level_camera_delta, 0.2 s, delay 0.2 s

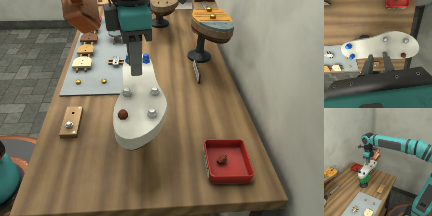R -48 280 448, 0 100 0, 23 0 -97, 27. Camera 1263, 1 66 75, 100 -1 0

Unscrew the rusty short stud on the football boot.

R484505416499518500500
